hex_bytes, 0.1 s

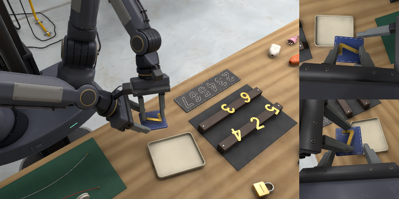R -14 663 471, 69 71 15, 21 1 -98, 69. L 16 652 482, 10 85 -51, -98 -1 -21, 49. Camera 784, 1 77 64, 100 -1 0

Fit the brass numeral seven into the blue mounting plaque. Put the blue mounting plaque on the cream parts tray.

8008008008008008007737FD80080781B8147FFA4C
